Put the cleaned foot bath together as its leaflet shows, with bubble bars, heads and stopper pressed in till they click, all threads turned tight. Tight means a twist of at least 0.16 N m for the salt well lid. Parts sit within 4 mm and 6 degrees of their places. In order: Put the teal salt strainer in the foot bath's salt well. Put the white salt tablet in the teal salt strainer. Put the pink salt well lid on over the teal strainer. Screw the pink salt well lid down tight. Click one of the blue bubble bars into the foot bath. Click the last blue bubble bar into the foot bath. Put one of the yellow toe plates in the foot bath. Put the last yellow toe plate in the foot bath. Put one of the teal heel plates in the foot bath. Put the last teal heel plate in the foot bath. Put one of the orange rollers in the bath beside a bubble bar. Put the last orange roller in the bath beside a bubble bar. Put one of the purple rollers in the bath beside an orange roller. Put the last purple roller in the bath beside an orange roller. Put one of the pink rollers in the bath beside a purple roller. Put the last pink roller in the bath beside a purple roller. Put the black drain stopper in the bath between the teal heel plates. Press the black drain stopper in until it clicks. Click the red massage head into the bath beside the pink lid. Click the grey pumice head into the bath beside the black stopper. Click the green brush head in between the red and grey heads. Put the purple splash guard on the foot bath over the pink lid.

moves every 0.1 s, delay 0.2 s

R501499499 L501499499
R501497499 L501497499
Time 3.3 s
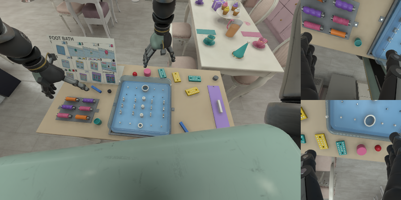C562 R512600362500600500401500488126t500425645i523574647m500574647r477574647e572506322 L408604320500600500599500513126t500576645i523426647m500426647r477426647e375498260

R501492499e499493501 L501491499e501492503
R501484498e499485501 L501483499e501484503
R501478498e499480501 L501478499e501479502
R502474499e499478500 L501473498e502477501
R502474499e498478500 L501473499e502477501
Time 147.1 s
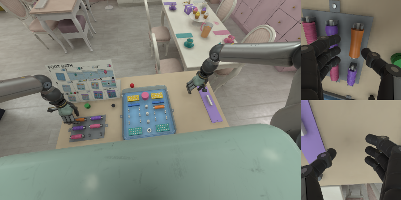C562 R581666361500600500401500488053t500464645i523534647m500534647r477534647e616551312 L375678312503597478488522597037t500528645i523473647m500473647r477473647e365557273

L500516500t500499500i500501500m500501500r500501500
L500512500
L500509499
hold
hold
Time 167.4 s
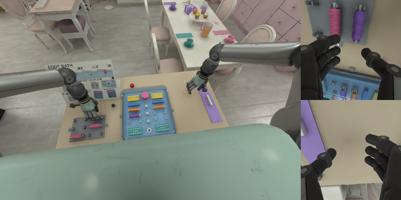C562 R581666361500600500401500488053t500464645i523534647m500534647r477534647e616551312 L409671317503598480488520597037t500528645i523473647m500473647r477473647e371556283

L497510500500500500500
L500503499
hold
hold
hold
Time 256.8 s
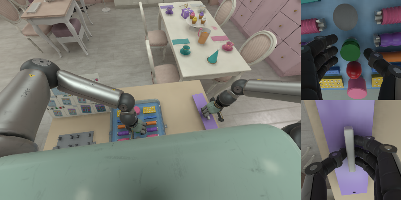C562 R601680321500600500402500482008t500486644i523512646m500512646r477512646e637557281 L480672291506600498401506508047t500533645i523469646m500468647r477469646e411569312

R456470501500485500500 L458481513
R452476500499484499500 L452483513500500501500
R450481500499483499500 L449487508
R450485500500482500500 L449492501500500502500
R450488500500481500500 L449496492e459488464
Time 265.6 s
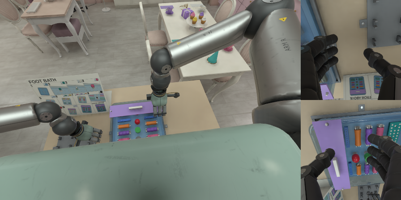C562 R511640315502600495512495401059t500461645i523538647m500538647r477538646e575538332 L417665280500600500400500508047t500533645i523469646m500468647r477469646e358556254

done
